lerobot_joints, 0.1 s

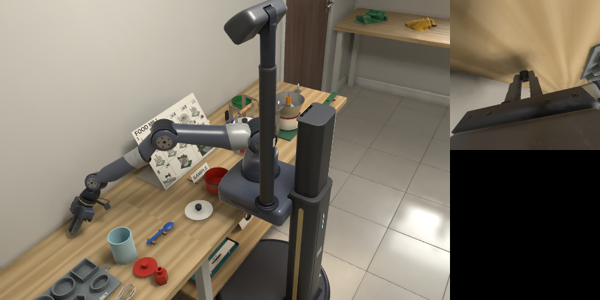R joints -43 86 30 35 32 127, 579 583 35, 20 61 -77, -95 32 0, 18. Torso joints 571. Base. Camera -600 1089 1182, 49 -64 -59, -81 -58 -5
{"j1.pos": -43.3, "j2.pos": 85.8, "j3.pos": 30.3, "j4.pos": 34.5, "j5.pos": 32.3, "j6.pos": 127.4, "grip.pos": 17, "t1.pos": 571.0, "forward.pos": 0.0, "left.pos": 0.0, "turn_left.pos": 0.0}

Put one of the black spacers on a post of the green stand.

{"j1.pos": -43.3, "j2.pos": 80.1, "j3.pos": 33.5, "j4.pos": 32.4, "j5.pos": 34.5, "j6.pos": 130.0, "grip.pos": 0, "t1.pos": 571.1, "forward.pos": 0.0, "left.pos": 0.0, "turn_left.pos": 0.0}
